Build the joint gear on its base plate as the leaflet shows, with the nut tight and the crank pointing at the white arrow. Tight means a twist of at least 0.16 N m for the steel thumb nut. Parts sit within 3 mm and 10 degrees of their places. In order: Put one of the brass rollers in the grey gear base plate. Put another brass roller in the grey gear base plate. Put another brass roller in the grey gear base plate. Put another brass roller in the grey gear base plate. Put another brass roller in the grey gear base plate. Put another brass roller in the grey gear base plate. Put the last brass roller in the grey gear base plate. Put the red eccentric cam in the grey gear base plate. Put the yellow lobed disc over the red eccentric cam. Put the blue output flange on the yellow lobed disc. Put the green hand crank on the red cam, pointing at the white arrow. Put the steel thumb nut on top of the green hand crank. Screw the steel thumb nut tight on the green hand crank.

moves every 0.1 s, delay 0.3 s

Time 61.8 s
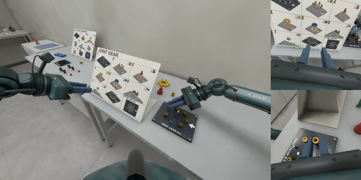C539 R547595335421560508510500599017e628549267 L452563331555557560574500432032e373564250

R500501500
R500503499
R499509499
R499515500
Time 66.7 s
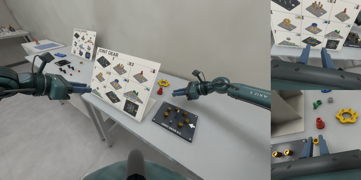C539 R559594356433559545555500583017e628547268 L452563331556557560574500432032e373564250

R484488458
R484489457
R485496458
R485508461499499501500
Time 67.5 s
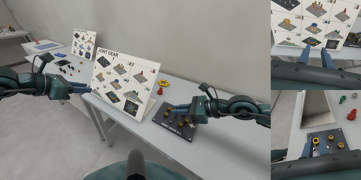C539 R545588319432559543554500584017e636542246 L452563331556557560574500432032e373564250

R501502500
hold
hold
R500502501
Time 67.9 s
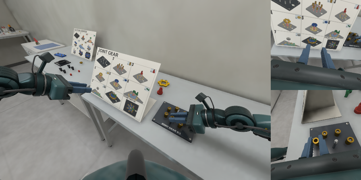C539 R544595316431559543553500585017e636543245 L452563331555557560574500432032e373564250

R499505501
R499510500
R500515499
R500515500
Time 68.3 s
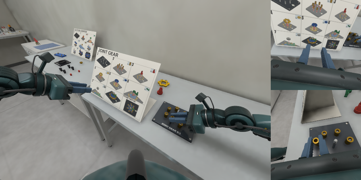C539 R544596317431559543553500585017e636543245 L452563331555557560574500432032e373564250

R500512500
R500506500
hold
R500502500
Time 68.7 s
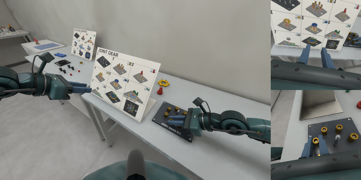C539 R543602316431559543553500585017e635545247 L452563331555557560574500432032e373564250

hold
R500500500500500500500
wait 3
R500500500500500500533
hold
hold
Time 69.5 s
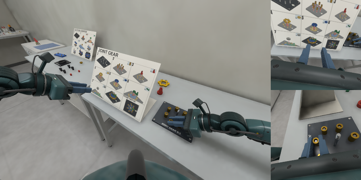C539 R544602316431558543553500585017e635545247 L452563331555557560574500432032e373564250

hold
hold
hold
R499499500
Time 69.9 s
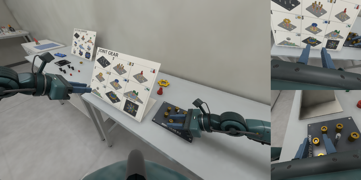C539 R544602316431558543553500585045e635545247 L452563331555557560574500432032e373564250

R493487497499497499500
R484472494499493498500
R478471502499491497500
R476480514498491497500
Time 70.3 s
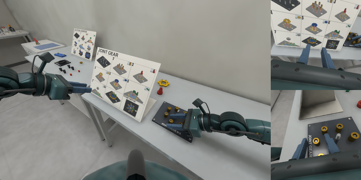C539 R543602316431559542553500585050e635545247 L452563331555557560574500432032e373564250

R486490529498491497500
R500495540499491497500
R508496545499491497500
R510497545499491497500
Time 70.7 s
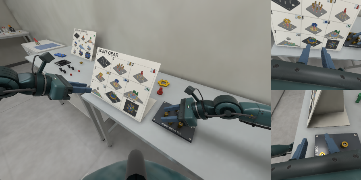C539 R534591319429563532541500591050e633544256 L452563331555557561574500432032e373564250

R510498545499491498500
R510498545500492498500e480500531
R511498546500492497500e476499533
R511497546500492496500
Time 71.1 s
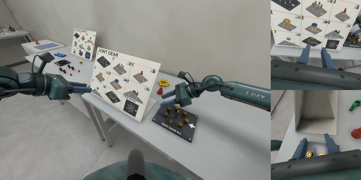C539 R537589339428566520527501596050e627546270 L452563331555557561574500432032e373564250

R511500545500492496500
R511501545500492497500
R509507537500493497500
R507513527501494497500
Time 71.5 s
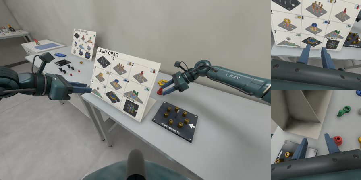C539 R542588359428569510514500599050e616546285 L452563331555557561574500432032e373564250

R505512516
R503505506500500499500
R502501501
hold
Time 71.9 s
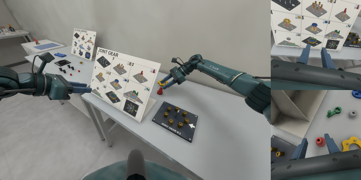C539 R545591373430571502503500600050e600548298 L452563331555557561574500432032e373564250

R500501500500500500492
R498508500
R495519500
R494523500
R494521499
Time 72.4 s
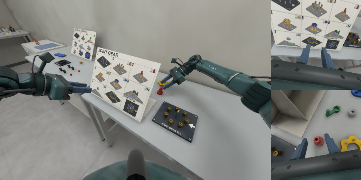C539 R546592374430572502503500600049e598548299 L452563331555557560574500432032e373564250

R496514500
hold
hold
R500500500500500499460
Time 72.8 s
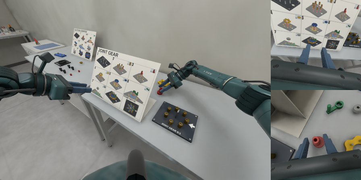C539 R543601374430572502503500600042e596553300 L452563331555557560574500432032e373564250

R500500500500500499460
R500500500500500500462
hold
hold
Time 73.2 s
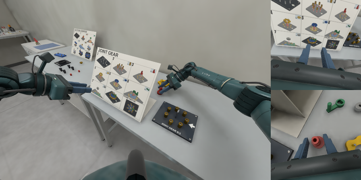C539 R543602374431572502503500600039e595553300 L452563331555557560574500432032e373564250

hold
hold
R500495500500506500500
R500488499500514500500
R502485497501518500500
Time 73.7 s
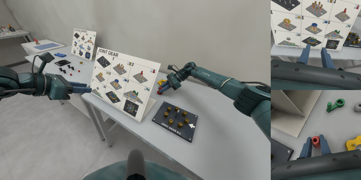C539 R543602374431572502503500600023e595553300 L452563331555557560574500432032e373564250

R502486494501518500500
R501488492500518501500
R502489491500518501500e524484481
R503490490500519500500e520482484
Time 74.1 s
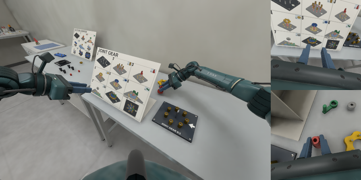C539 R543598374432572514520500598023e604551295 L452563331555557560574500432032e373564250

R503491489500519500500
R503492488500518500500
R504493488499518500500
R504494487499519500500
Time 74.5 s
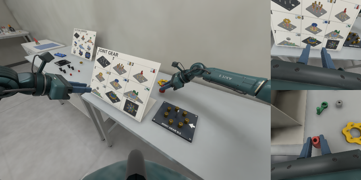C539 R544593370439572533547500588023e615544287 L452563331556557560574500432032e373564251

R504494487500519500500
R504494487500519500500
R504495487499519500500
R504495487500519500500
